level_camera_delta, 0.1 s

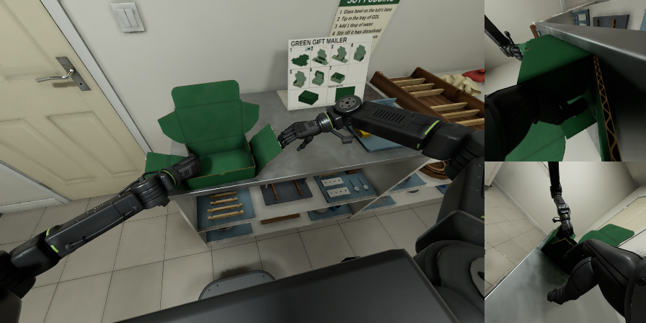R 169 445 410, -36 93 1, -91 -36 -19, 64, tips 13 1 104, 17 77 105, 3 77 105, -11 78 102, -23 79 90. L -179 488 387, -19 40 90, -98 -1 -20, 0, tips 19 -33 105, 14 -41 104, 5 -38 53, -9 -36 47, -19 -35 43. Base. Head -12 52. Camera 535, 0 79 62, 100 0 0

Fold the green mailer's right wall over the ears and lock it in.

R461475499500500500501t500500500i500500500m500501500r500500500l500500500 L500504500504500500500t501460474i508531476m500500500r500500500l501501501 B500500500
